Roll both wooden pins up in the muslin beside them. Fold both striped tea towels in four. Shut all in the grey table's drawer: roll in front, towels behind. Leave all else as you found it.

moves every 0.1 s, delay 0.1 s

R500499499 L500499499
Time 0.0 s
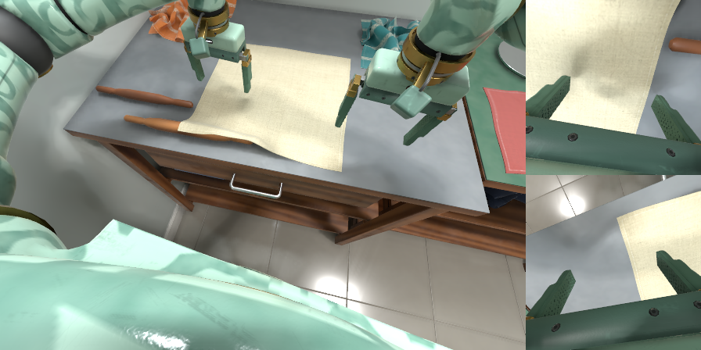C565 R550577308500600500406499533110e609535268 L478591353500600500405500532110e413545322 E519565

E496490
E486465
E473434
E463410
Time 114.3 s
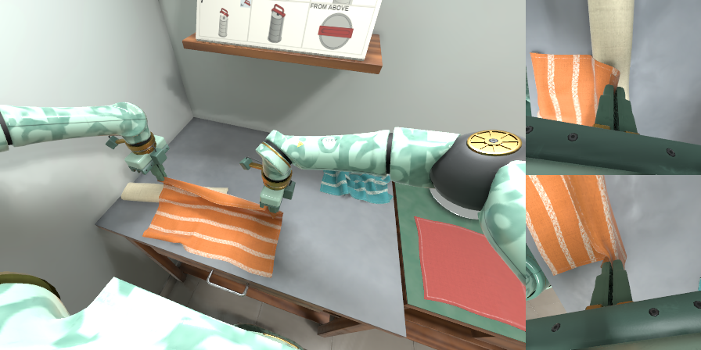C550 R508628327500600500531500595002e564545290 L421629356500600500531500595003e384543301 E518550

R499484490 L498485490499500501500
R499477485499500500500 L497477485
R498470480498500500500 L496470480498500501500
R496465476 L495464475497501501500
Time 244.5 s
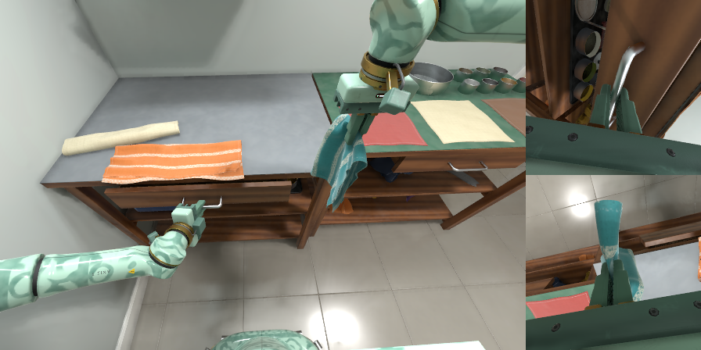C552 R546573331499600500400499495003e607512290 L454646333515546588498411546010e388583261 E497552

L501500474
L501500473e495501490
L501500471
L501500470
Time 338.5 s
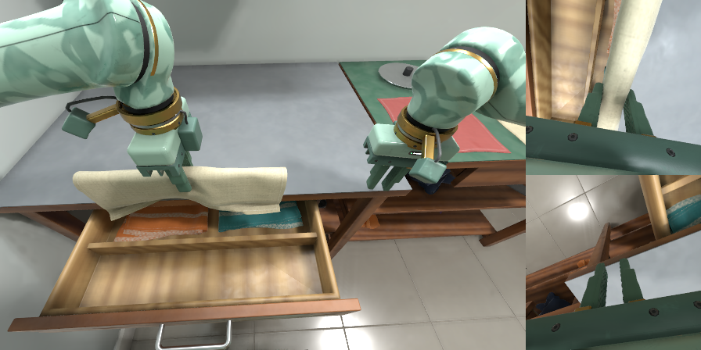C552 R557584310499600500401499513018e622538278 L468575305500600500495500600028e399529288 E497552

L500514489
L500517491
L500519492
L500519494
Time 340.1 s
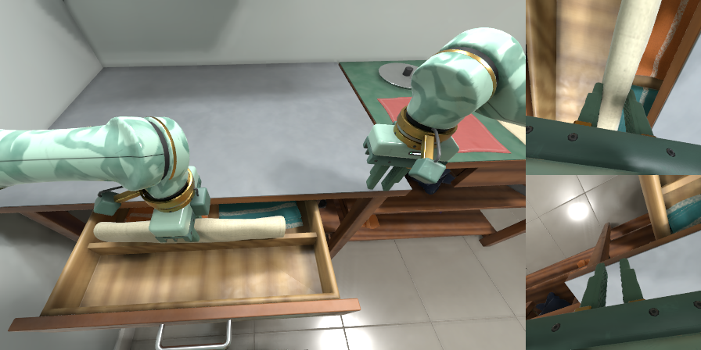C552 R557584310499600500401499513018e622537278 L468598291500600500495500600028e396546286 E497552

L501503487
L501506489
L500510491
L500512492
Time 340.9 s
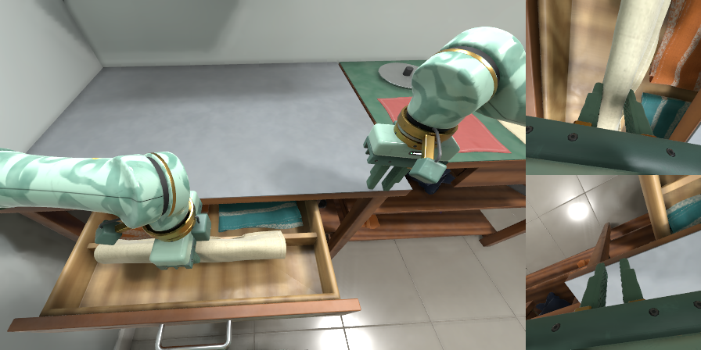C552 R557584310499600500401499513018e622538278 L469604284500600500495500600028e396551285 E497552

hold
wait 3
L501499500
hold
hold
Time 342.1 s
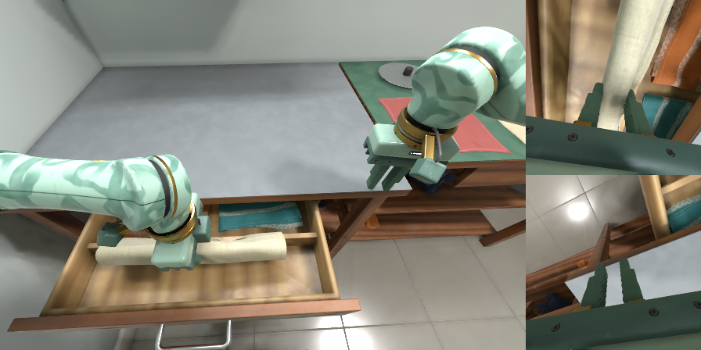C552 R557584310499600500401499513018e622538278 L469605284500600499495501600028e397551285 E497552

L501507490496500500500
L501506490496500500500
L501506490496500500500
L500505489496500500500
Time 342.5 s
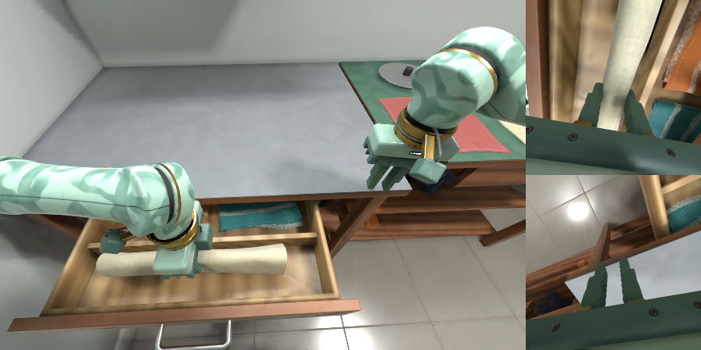C552 R557584310499600500401499513018e622538278 L469608280500600494495506600028e397554284 E497552

L500505489496500500500
L500504489496500500500
L501504490496500499500
L501504492496500499500
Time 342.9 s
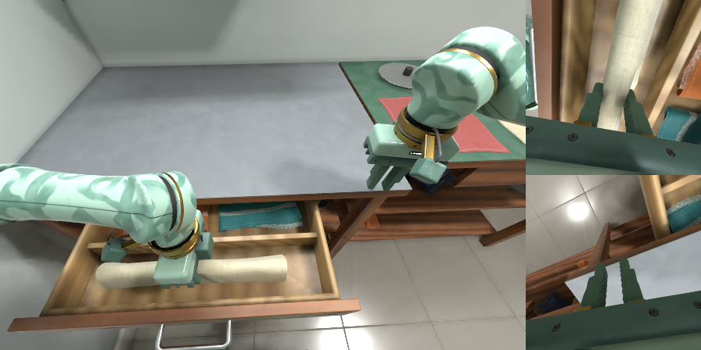C552 R557584310499600500401499513018e622538278 L469610276500599488495512599028e397556284 E497552

L500504494497500500500
L500504496498500500500
L500503497498500500500
L500503498498500500500
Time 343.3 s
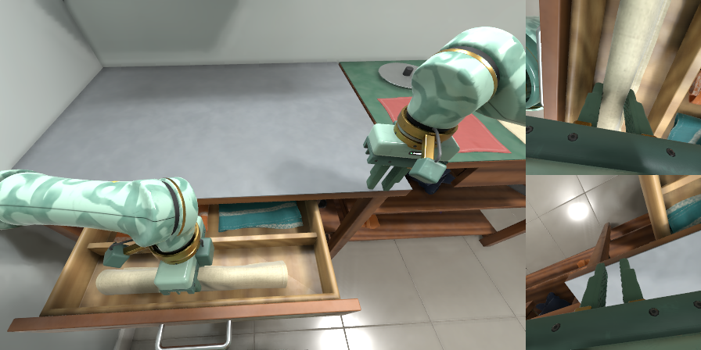C552 R557584310499600500401499513018e622538278 L470612273501599483495517598028e397558283 E497552

L500503498497500500500
L500502499497500500500e500507498
L500502500497500500500e500506498
L500502501496500500500
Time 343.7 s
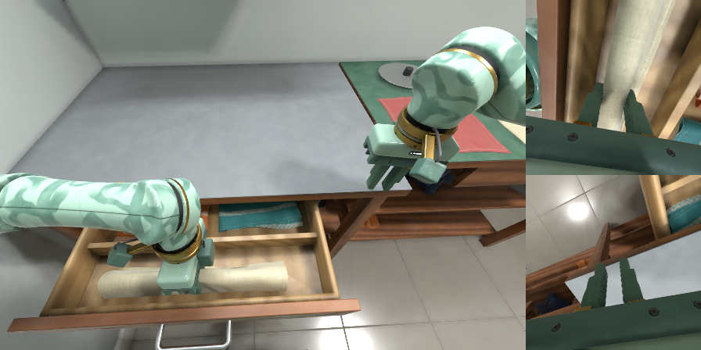C552 R557584310499600500401499513018e622538278 L470614272501598479495521598028e397560282 E497552

L500502502495500499500
L500502504494500499500
L500503505494500500500
L500503506494500500500
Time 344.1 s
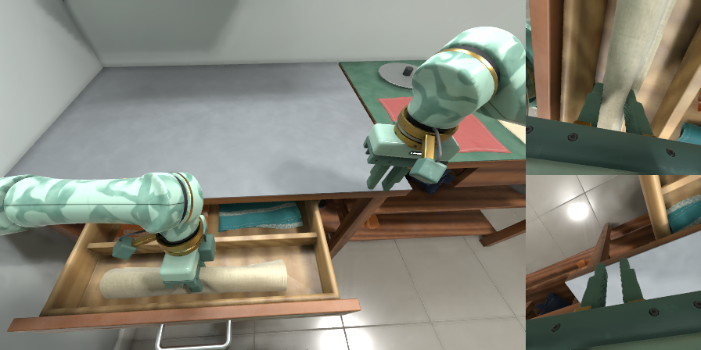C552 R557584310499600500401499513018e622538278 L470615274502596473495528596028e397561282 E497552

L500502506495500500500
L500501505495500499500
L500501504
L500501503498500500500
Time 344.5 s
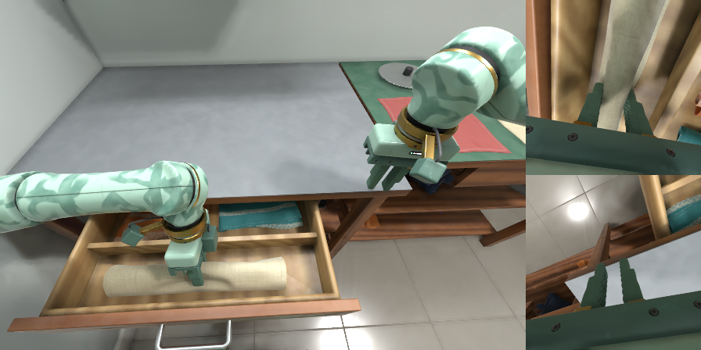C552 R557584310499600500401499513018e622538278 L470616276502593465495536593028e397561282 E497552

hold
hold
hold
L500501500501500500517
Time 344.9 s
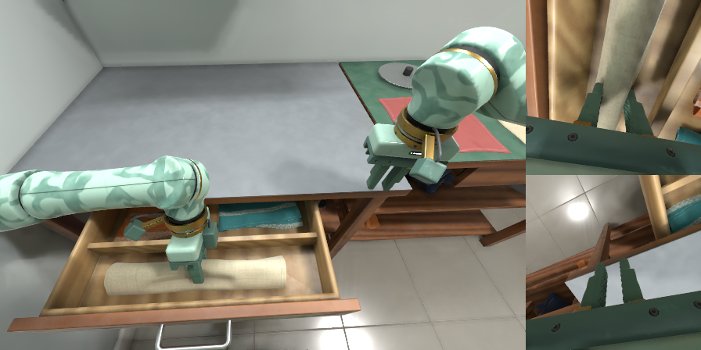C552 R557584310499600500401499513018e622538278 L470616277502593462495538592028e398561282 E497552

hold
hold
hold
L500499500
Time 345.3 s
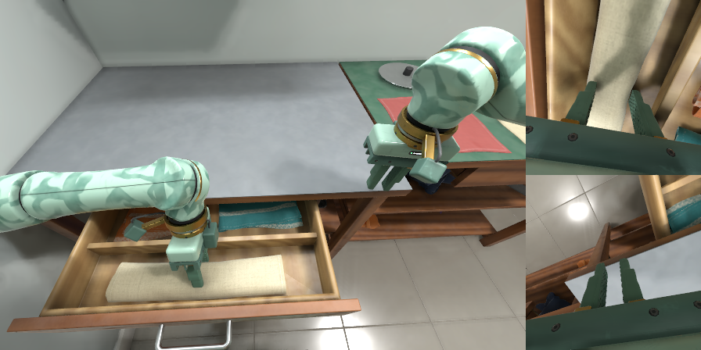C552 R557584310499600500401499513018e622538278 L470617277502593463495537593045e398562282 E497552

hold
L500499501
L500498501
L499497501
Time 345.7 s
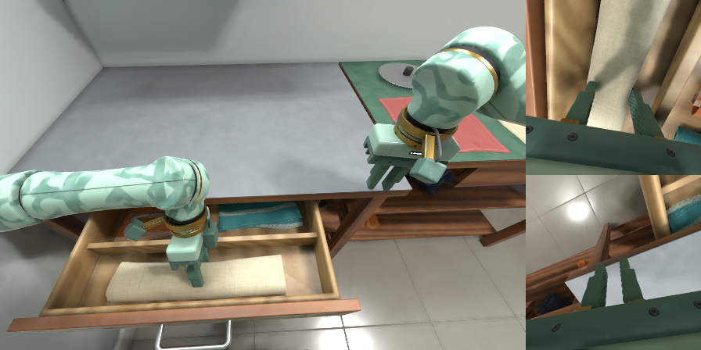C552 R557584310499600500401499513018e622538278 L470616277502593463495537593045e398561282 E497552

L499496502501500500500
L500496502502500500500
L500495502502500500500
L500495502502500500500
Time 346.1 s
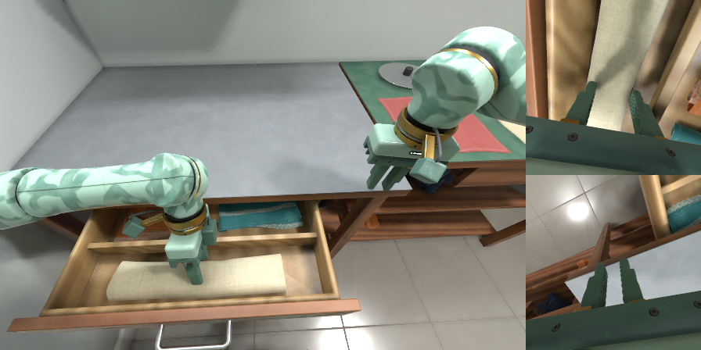C552 R557584310499600500401499513018e622538278 L469615278502593464495536593045e398560282 E497552

L500494502503500501500
L500493503503500501500
L499492504503500500500
L499491504504500500500
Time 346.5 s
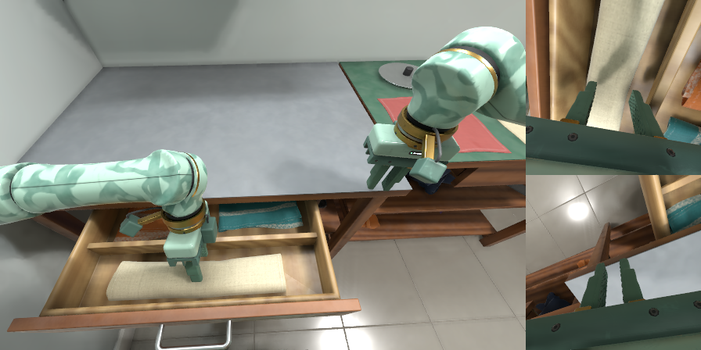C552 R557584310499600500401499513018e622538278 L469613279501595468495533594045e398558283 E497552

L499488504505500500500
L499486504506500500500
L498485504506500501500
L497485503507500501500
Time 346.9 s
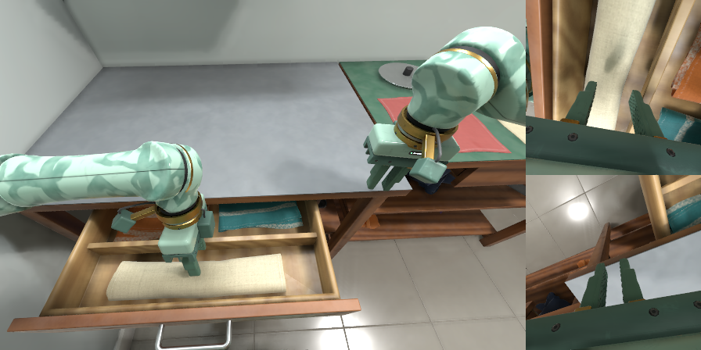C552 R557584310499600500401499513018e622538278 L469608281502597474495526596045e397555284 E497552

L495484502507500500500
L491483501508500500500
L487482501509500501500
L485482500509500501500
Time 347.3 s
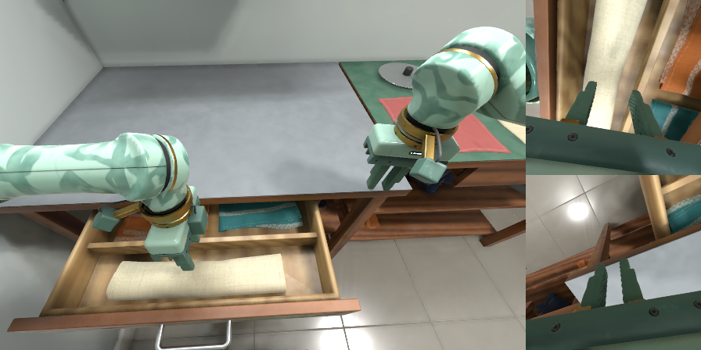C552 R557584310499600500401499513018e622538278 L467602282501599484495516599045e394549283 E497552

L484482500508500501500
L484484500507500500500
L487488500506500500500
L491492499504500501500
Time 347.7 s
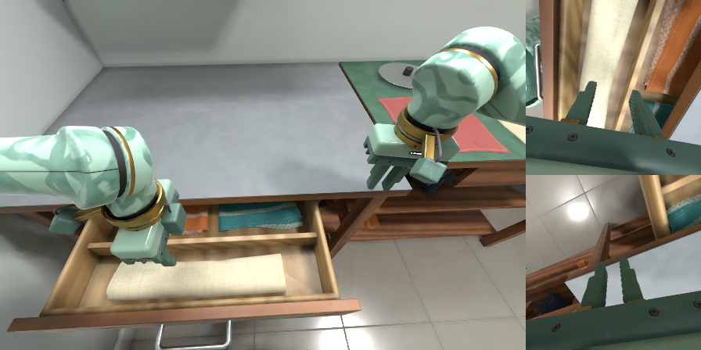C552 R557584310499600500401499513018e622538278 L460594283500600497495503600045e388542279 E497552

hold
hold
hold
B499500500
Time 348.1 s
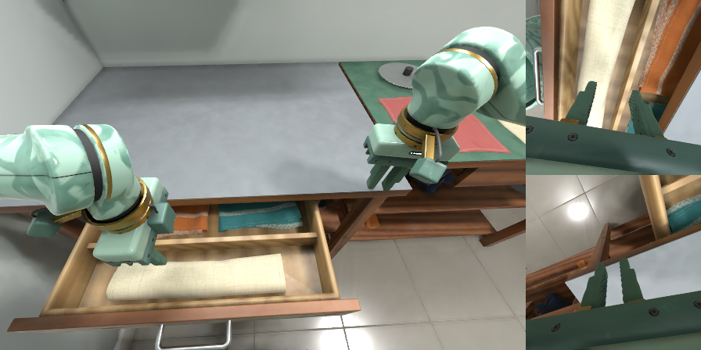C552 R557584310499600500401499513018e622538278 L458592283500600500495500600045e386541278 E497552

L500499500 B489500500
B474500499
B460500499
L500498496 B455500499
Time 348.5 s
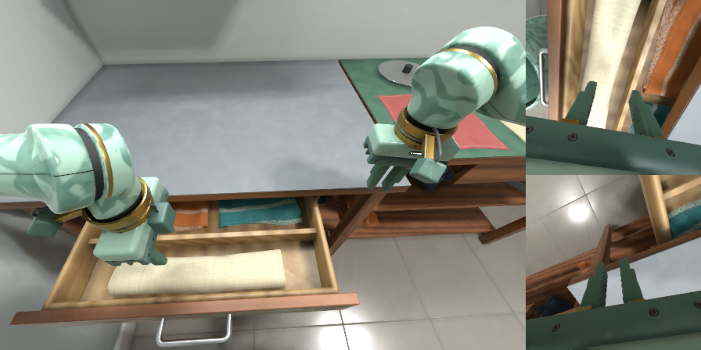C552 R557584310499600500401500513018e622537277 L458592282500600499495501600045e386540277 E497552

B459500499
B473500499
hold
hold
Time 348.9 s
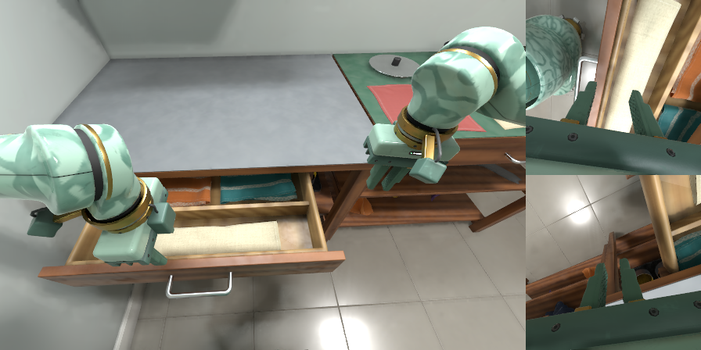C552 R557584310499600501401499513018e622538279 L458592283500600500495500600045e386541279 E497552

hold
hold
L503500495499500500460
L507501492498500500460
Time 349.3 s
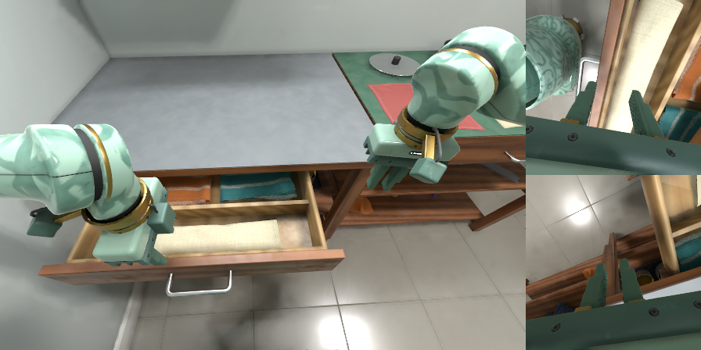C552 R557584310499600501401499513018e622538278 L458592283500600500495500600045e386541278 E497552

L511502487496500500463
L515502483495500499500
L516503482494500499500
L516503482494500499500
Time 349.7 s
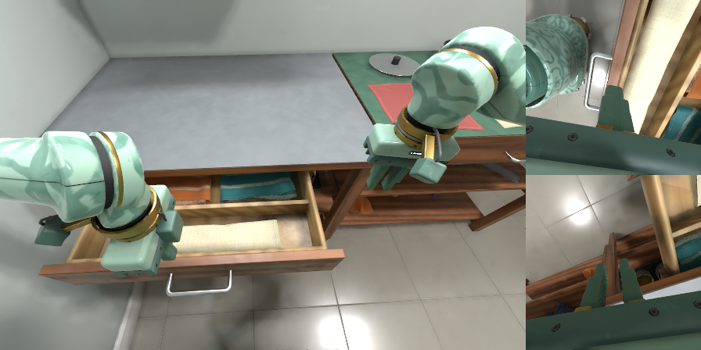C552 R557584310499600500401499513018e622538278 L462593278500600495495505600000e390541281 E497552

L516504484494500500500
L516505485494500500500
L514507487495500499500
L510509490496500499500
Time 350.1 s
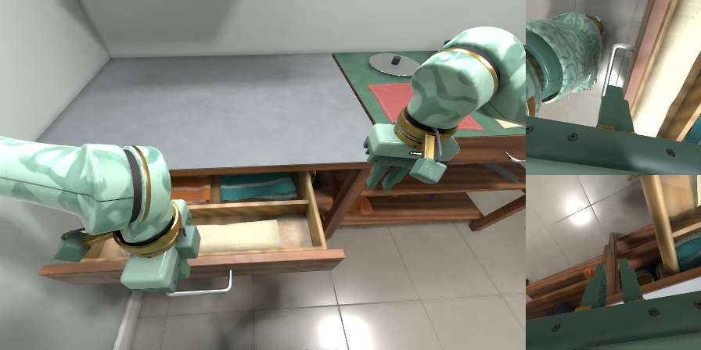C552 R557584310499600500401499513018e622537278 L469595271500599486495514599000e397542287 E497552

L505511495
L502514498
L500516499
L500517499
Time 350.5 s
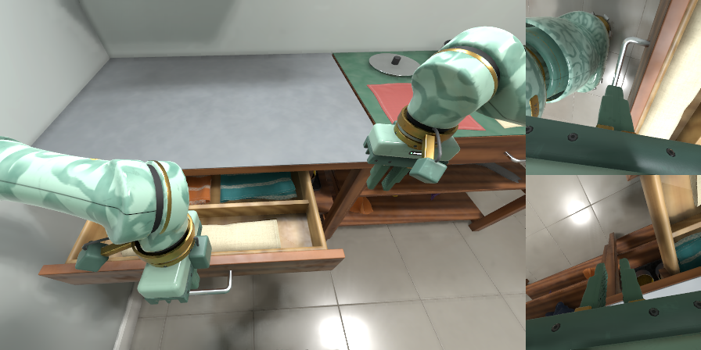C552 R557584310499600500401499513018e622537278 L472600269501598483495517598000e399547288 E497552

L500514499e500516496
L500510499
L500505499
hold
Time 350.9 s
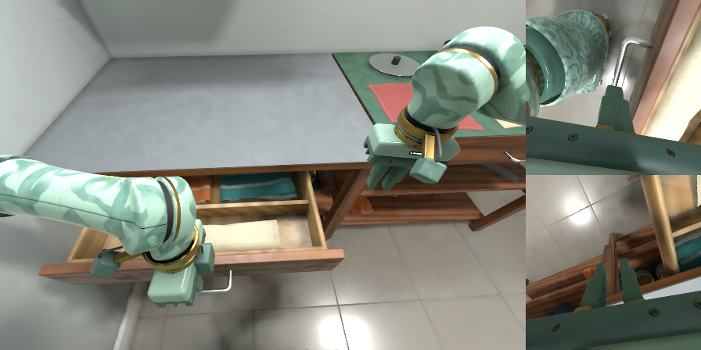C552 R557584310499600500401499513018e622538278 L472606268501598483495517598000e399553286 E497552

L500500500
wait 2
L500499501
L500499503501500500500
L500500506
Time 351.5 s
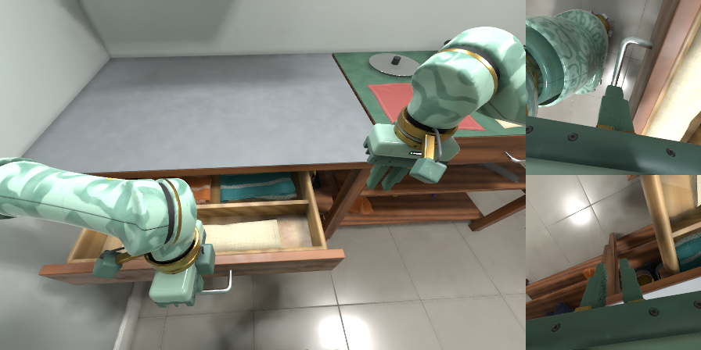C552 R557584310499600500401499513018e622538278 L472607269501598483495517598000e399553286 E497552

L499500508502500500500
L499499510502500500500
L499499511503500500500
L500500511503500500500
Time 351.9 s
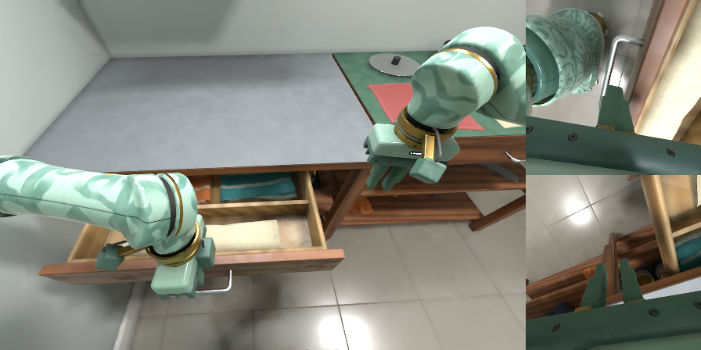C552 R557584310499600500401499513018e622538278 L472607272501599485495515599000e399553286 E497552

L500500511503500500500
L499500513504500500500
L499500514504500500500
L499500515505500501500
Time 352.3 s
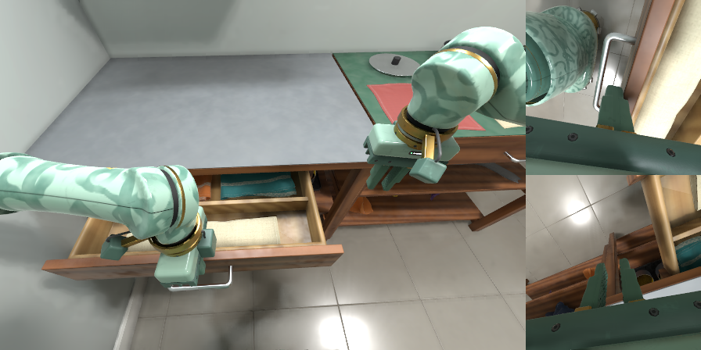C552 R557584310499600500401499513018e622538278 L471607277501599489495511599000e399552286 E497552

L499501516505500501500
L499501516505500500500
R500500500 L499501516506500500500
L499501516506500500500
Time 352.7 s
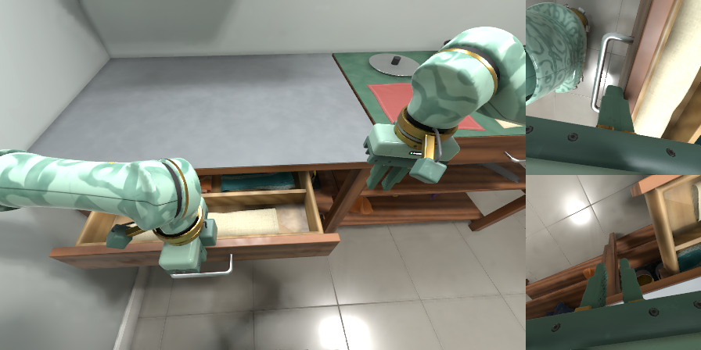C552 R557584310499600500401499513018e622538278 L471607283500600496495504600000e398552286 E497552

L499501516506500500500
L500501516506500500500
L500501515506500501500
L499501514506500501500e501505499
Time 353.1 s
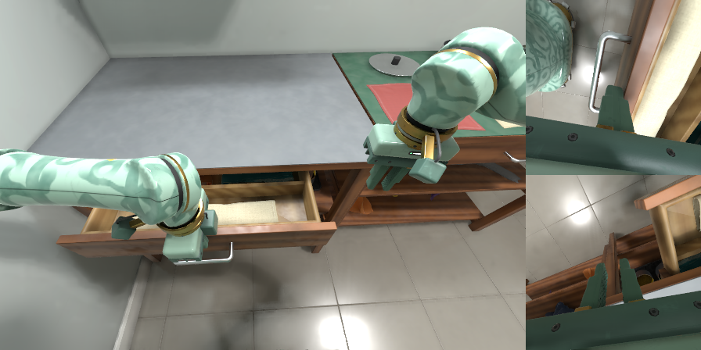C552 R557584310499600500401499513018e622538278 L471607289500600504495496600000e398552286 E497552

L499501514505500500500e499506498
L499501515506500500500
L499501515506500500500
L499501515506500500500
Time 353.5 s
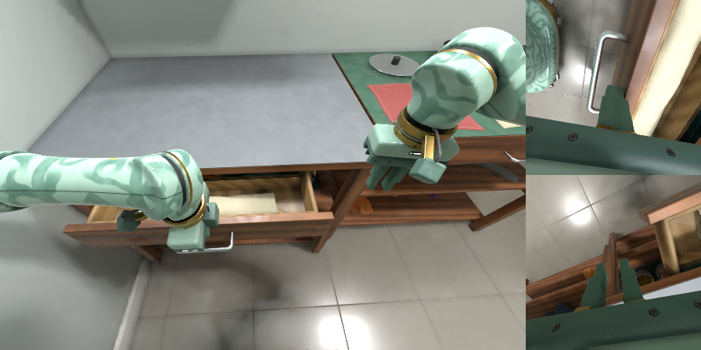C552 R557584310499600500401499513018e622538278 L470608295499599512495488599000e398553286 E497552

L499501514506500500500
L499501514506500500500
L499501514506500500500
L499501514506500501500
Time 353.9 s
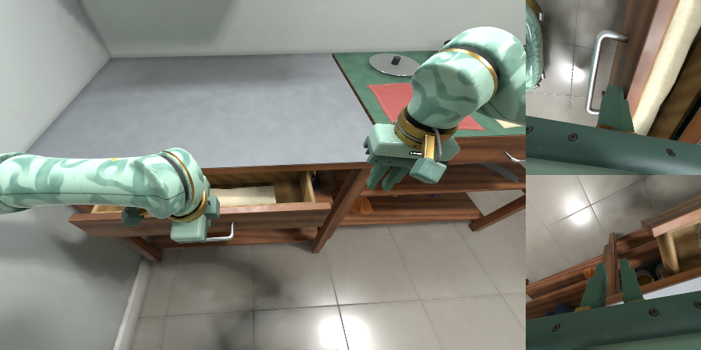C552 R557584310499600500401499513018e622538278 L470608301499598520495480598000e398554285 E497552

L500501514506500501500
L500501514506500500500
L500501513505500500500
L499501512505500500500
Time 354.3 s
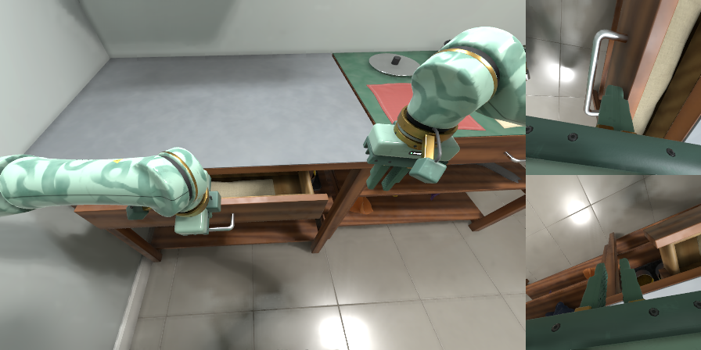C552 R557584310499600500401499513018e622538278 L470608307498596529495471596000e399555285 E497552

L499501512505500500500
L499501512505500500500
L499501512505500501500
L499501512504500501500
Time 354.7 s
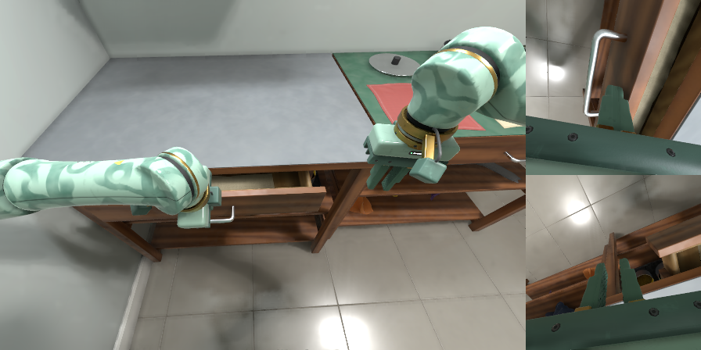C552 R557584310499600500401499513018e622538278 L469609312498594535495465593000e398557285 E497552

L499501512504500500500
L499501513505500500500
L499501512505500500500
L499501512505500500500
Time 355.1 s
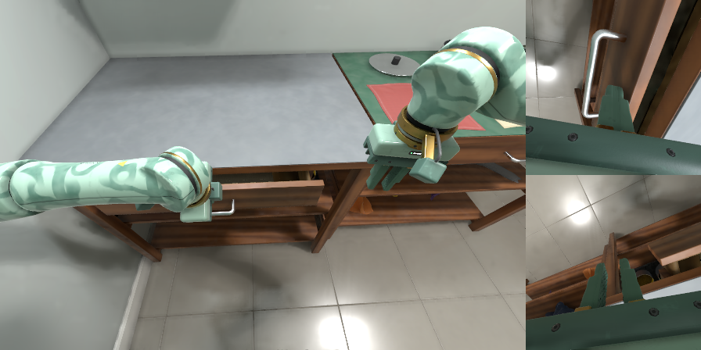C552 R557584310499600500401499513018e622538278 L469609317498591541495459591000e399558284 E497552

L500501511504500500500
L500501511504500500500
L500500510504500500500
L500500508503500500500
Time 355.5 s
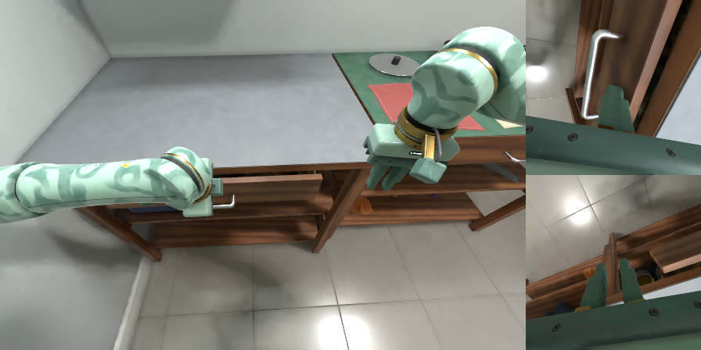C552 R557584310499600500401499513018e622538278 L469610322498588547495453588000e399559284 E497552

L500500507502500500500
L500500505502500500500
L500500503
hold
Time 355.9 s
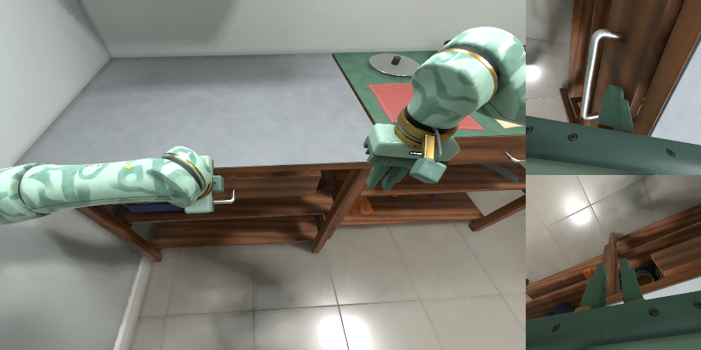C552 R557584310499600500401499513018e622538278 L469610325498587550495450587000e399560284 E497552

hold
L500500502
L500500503
L500500505
L500500506
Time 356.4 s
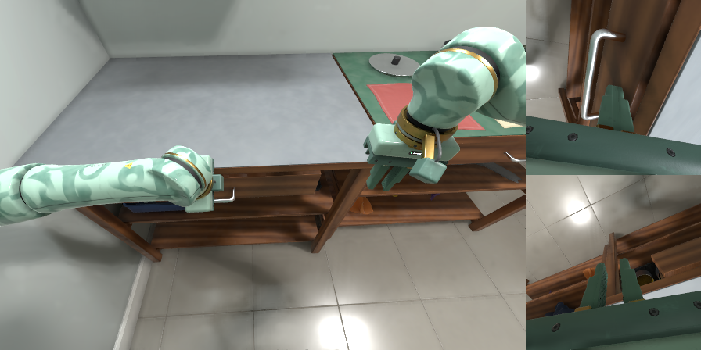C552 R557584310499600500401499513018e622538278 L469610326498587550495450586000e399560284 E497552

L500500507
L500500506
L500500505
L500500504
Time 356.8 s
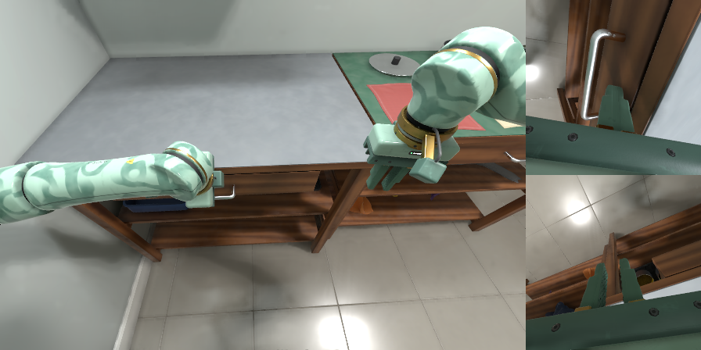C552 R557584310499600500401499513018e622538278 L469610328497587550495450586000e400560284 E497552

hold
hold
hold
L500500502
L500500503
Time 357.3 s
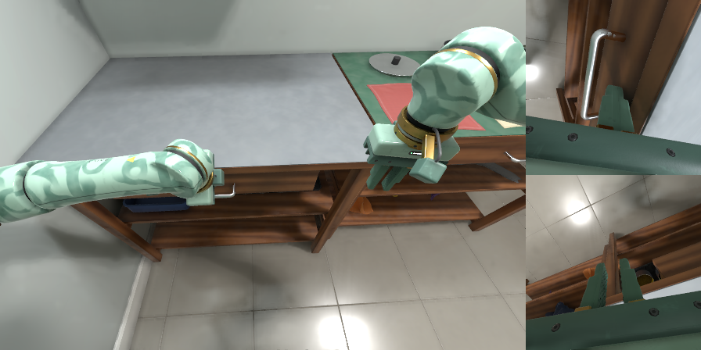C552 R557584310499600500401499513018e622538278 L469610329497587550495450586000e400560284 E497552

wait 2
L500500503
L500500504
L500500505
hold
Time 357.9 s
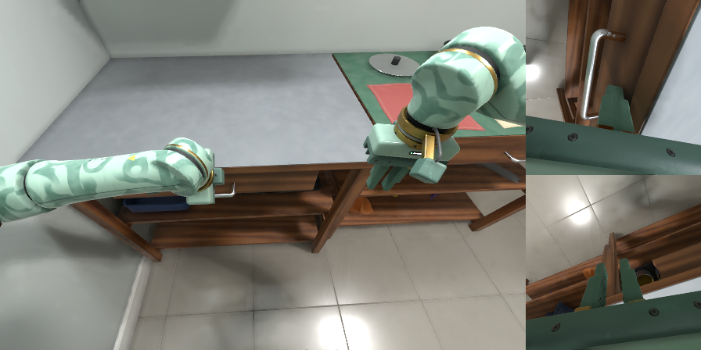C552 R557584310499600501401499513018e622538278 L469610330498587549495451587000e400560285 E497552

hold
L500498500
L500496496
L500493489
L501491482
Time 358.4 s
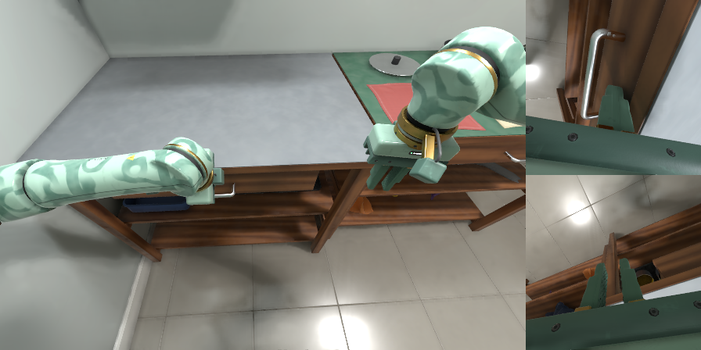C552 R557584310499600500401499513018e622537277 L469609329497587550495450587000e400559284 E497552

L500489480499500500500
L498487480497500500500
L495485478495500500500
L492482477493500500500
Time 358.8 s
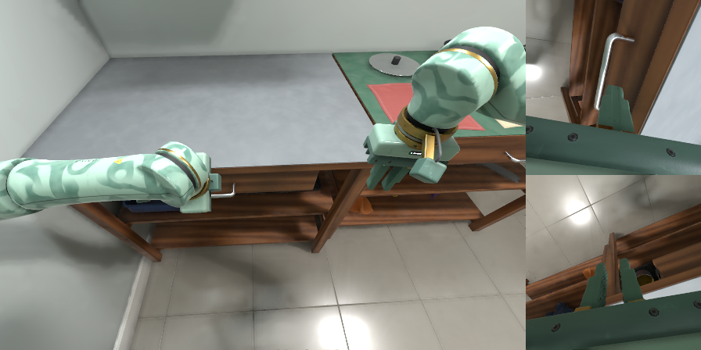C552 R557584310499600500401499513018e622538278 L468605322498587548495452587000e398557284 E497552

L491482477492500500500
L491483480492500500500
L494490488
L497496495
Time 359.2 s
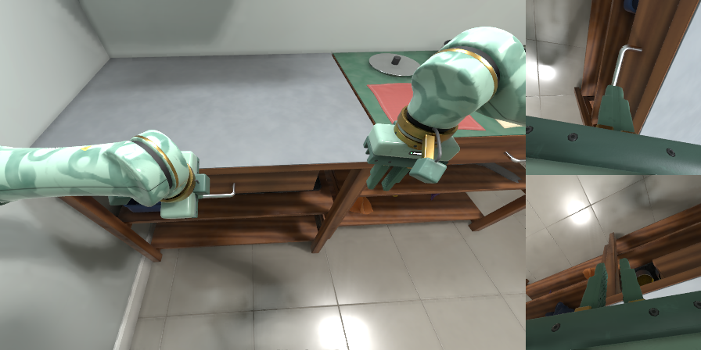C552 R557584310499600500401499513018e622538278 L465598313498592540495460592000e394550283 E497552

L500499499499500500500
hold
hold
R500499499500500500540 L493493492496499500540
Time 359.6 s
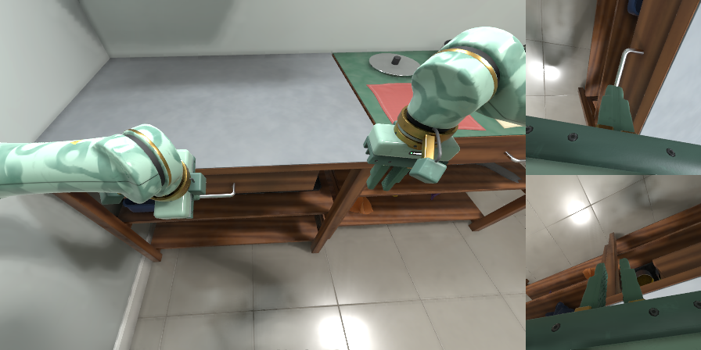C552 R557584310499600500401499513018e622538278 L465597312498593538495462592000e393549283 E497552

R500499499500500500540 L486487485492498500540
R500499499500500500540 L480482482490497499540
R500500499500500500540 L477482482489496498540
R500500500500500500537 L474482482489495498540
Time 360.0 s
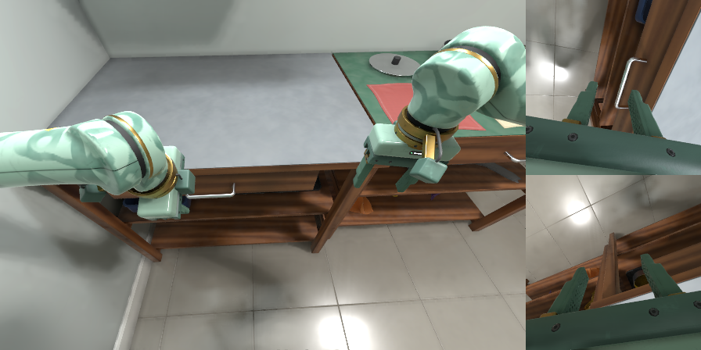C552 R557584310499600500401499513073e622537278 L460592307498596530493470595043e389544280 E497552

L473482482488495499538
L473483482488494499500
L474484484489494499500
L476486486490495499500
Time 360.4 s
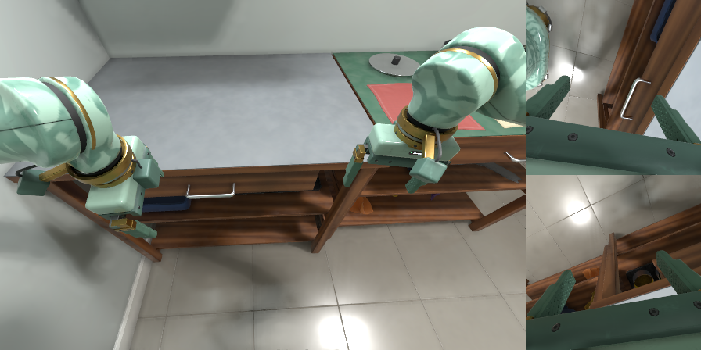C552 R557584310499600500401499513110e622538278 L449585300499599514485486598110e380537272 E497552

L479488489491495499500
L485491492494496499500
L490494494496498500500
hold
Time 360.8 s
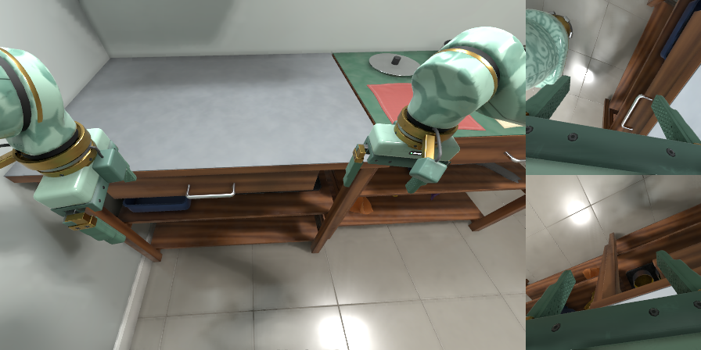C552 R557584310499600500401499513110e622538278 L440580296500600502478498598110e375533264 E497552

L498499499
hold
hold
hold
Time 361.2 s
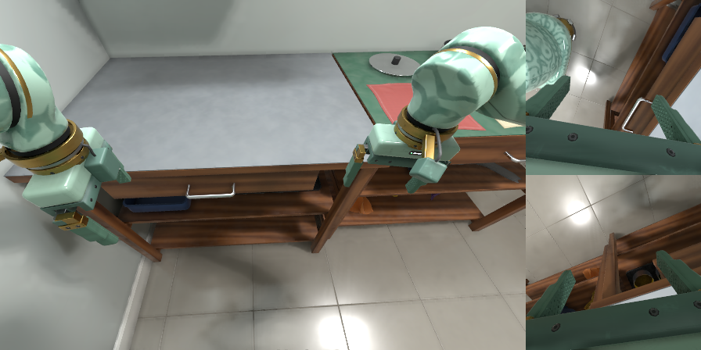C552 R557584310499600500401499513110e622538278 L439580295500600500478500598110e374533263 E497552

hold
hold
hold
hold
